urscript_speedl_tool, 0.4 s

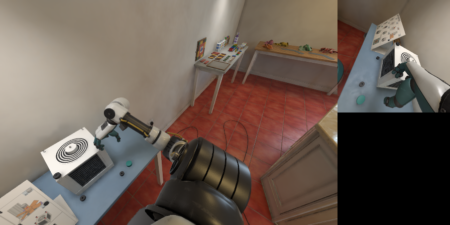R -304 568 387, -1 100 1, -86 0 -50, 65, tips 15 4 124, 24 88 126, 6 82 124, -10 40 66, -21 39 60. Base. Head -64 42. Camera 795, 0 67 74, 100 0 0

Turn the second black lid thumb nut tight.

speedl(in_tool([-0.046, 0.049, 0.001, 0.00, 0.00, 0.00]), a=5)
rq_move(64)
set_thumb([0.000, 0.000, 0.000])
set_index([0.000, 0.000, 0.000])
set_middle([0.003, 0.011, 0.000])
set_ring([0.000, 0.000, 0.000])
set_little([0.000, 0.000, 0.000])
set_base([-0.001, 0.000, 0.001])
set_head([0.00, 0.00])
